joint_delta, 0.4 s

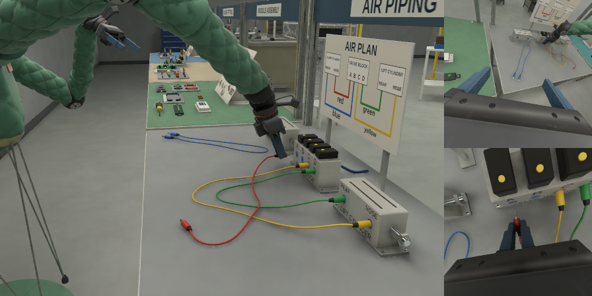R joints -50 121 23 99 -95 44 59, 798 -590 53, 33 -13 -93, -36 -93 0, 12. L joints 46 35 -27 144 -119 87 34, 577 61 319, 53 -66 -53, -72 -69 13, 110. Torso joints 655. Camera 102 -1423 434, 48 81 -32, 86 -51 0

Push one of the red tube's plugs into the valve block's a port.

R497502501496497496502488
